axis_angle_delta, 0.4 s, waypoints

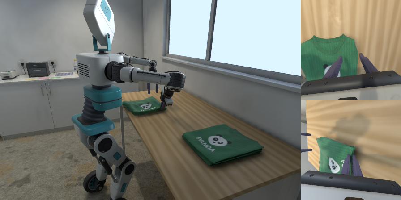R 458 -160 815, 20 54 -82, -28 -77 -57, 8. L 560 64 875, 0 1 -100, 97 -23 0, 70. Base. Camera -437 -1062 1338, 61 71 -34, 76 -65 0

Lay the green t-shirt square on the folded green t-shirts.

right position: 0.0 0.0 0.0; gripper: 0.8
left position: 2.3 1.4 -0.2; rotation: -0.08 0.01 -1.00 6.8; gripper: 7.3
base: 0.0 0.0 0.0
